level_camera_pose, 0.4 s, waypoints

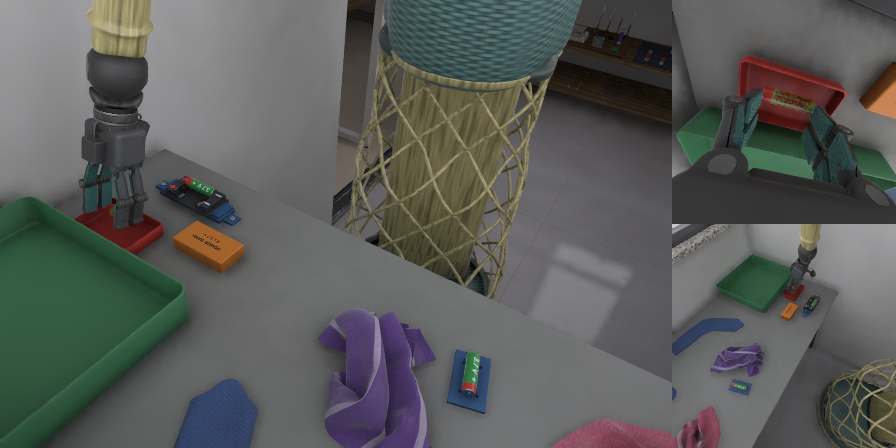R -336 572 712, -15 96 -22, 84 0 -54, 63. Camera 626, 4 63 77, 100 -6 0
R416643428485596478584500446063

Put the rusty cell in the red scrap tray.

R416647428485596478584500446073
